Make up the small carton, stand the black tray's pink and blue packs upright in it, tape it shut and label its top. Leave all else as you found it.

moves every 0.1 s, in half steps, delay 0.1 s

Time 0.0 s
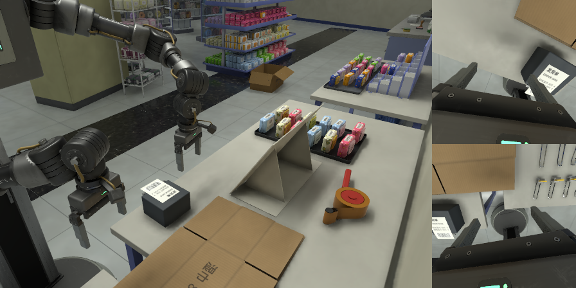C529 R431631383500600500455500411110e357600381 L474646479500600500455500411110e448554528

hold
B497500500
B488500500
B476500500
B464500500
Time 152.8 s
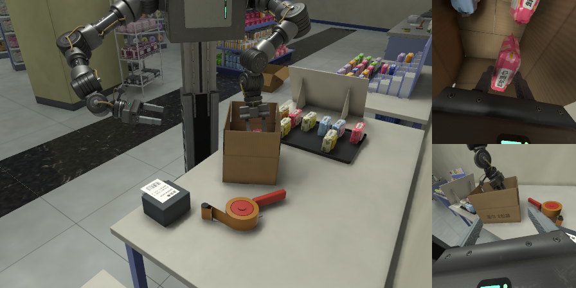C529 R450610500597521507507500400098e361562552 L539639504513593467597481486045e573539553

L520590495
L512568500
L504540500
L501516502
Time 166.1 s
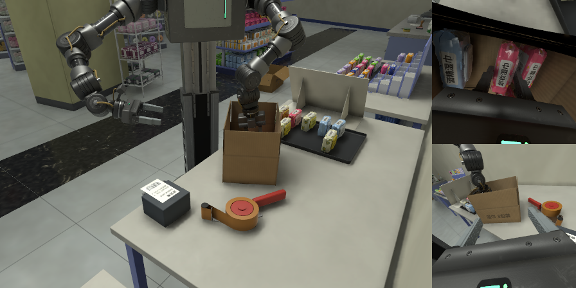C529 R449610499598521507507500400098e361562552 L541658536519598497597481487044e570549555

L503502501500500500507
hold
hold
hold
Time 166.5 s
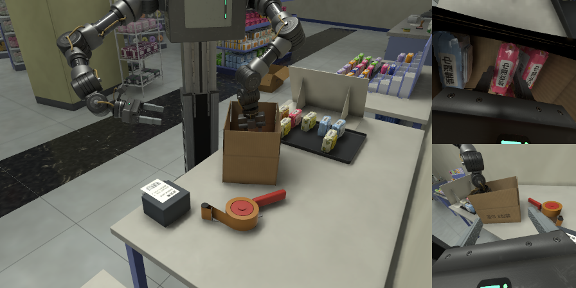C529 R449610500598521507507500400098e361562552 L541658536519598497597481487046e570550555

hold
hold
hold
hold
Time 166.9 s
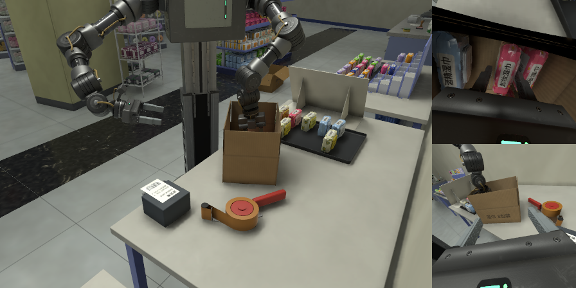C529 R450610500597521507507500400098e361562552 L541659536519598497597481487051e570550555

hold
L494474501
L490444499
L491418494
L496406490
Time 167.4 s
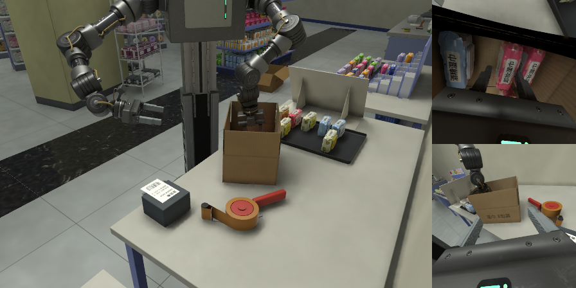C529 R450610499598521507507500400098e361562552 L540651536519598497597481487051e571543553

L499400487
L498400485
L496398486501500502500e510420494
L494400490500500504500e507402496
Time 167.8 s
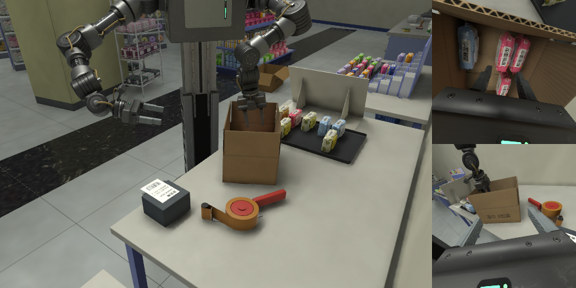C529 R449610500598521507507500400098e361562552 L539634533519598497597481487051e573533552

L490400492502500508500e506402501
L492400495502500508507e514408508
L519406512e535416519
L552416531
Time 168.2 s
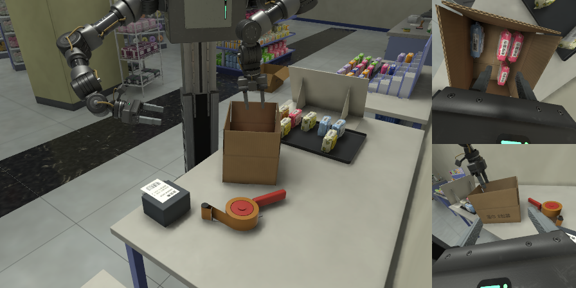C529 R449610500598521507507500400098e361562552 L537614532515599498598485486051e576514552

L586448553
L604484563
L612514567
L612528567
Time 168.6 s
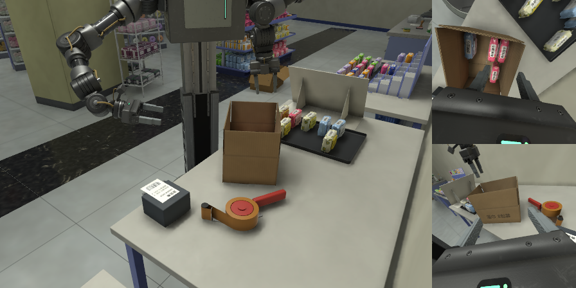C529 R449610500598521507507500400098e361562552 L554603542514599497598486486058e597504563

L607536563499504503500e607524571
L604540563496510505500e608528584
L603544561492518510500e618536608
L601546562488524512500e622550634
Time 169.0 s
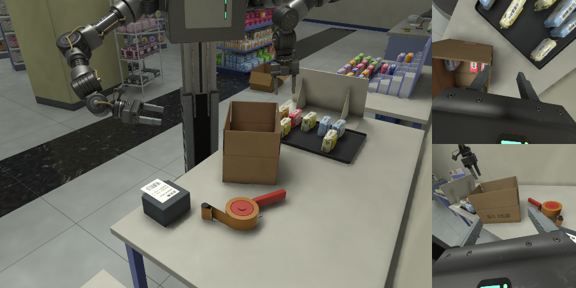C529 R449610499598521507507500400098e361562552 L573609553512599496598488484058e613508574

L601550562487526513500e618566658
Re500498500 L601550562487526513500e602566677
L602550559487526513500
L599550559487528513500
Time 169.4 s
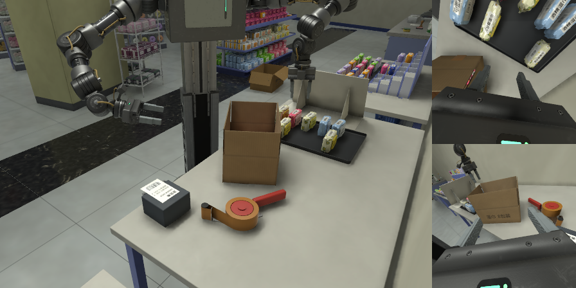C529 R450610500597521507507500400098e361562552 L594619565502599487595494468058e636520604

L598552560487528513500
L595552559487528513500
L597556558487526513500
L596558556487524510500
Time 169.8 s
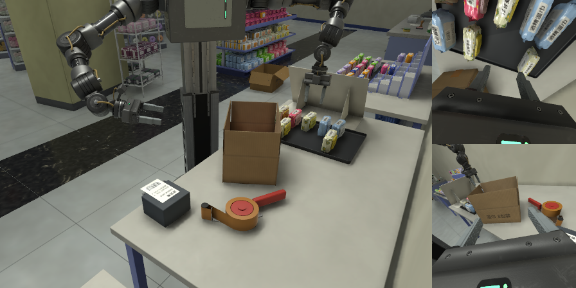C529 R449610500598521507507500400098e361562552 L616631579488597478586499449058e644527642

L593566556493516507500
L582570550
L556554534498502501500e497524507
L523528514e499516506
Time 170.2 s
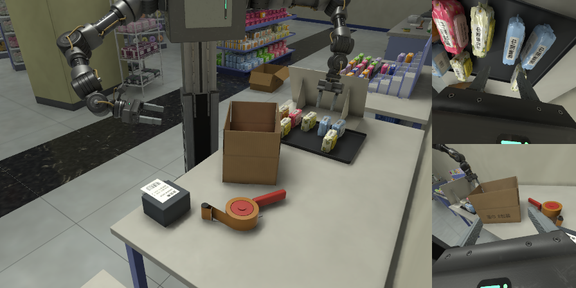C529 R450610500597521507507500400098e361562552 L632643589482595475581501442058e644530648

L505510504e500506500
hold
hold
hold
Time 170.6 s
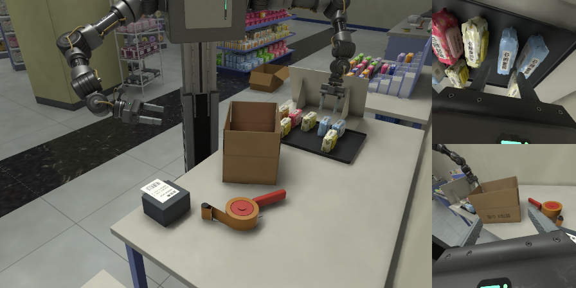C529 R449610500597521507507500400098e360562552 L635646591481595475581500441058e644532648

hold
L500512500500490500497
L500524500500482500500
L498532501500484500500
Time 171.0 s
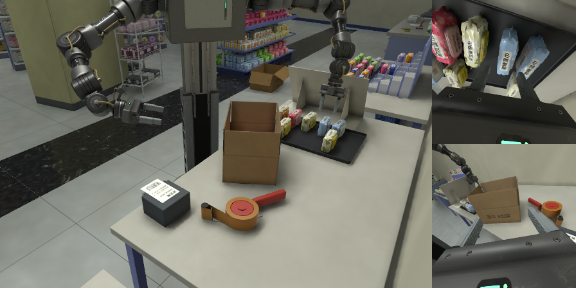C529 R450610500597521507507500400098e360562552 L635648591482595474583500445055e644532648

L500534500
L500534500
L500532500
L500534500
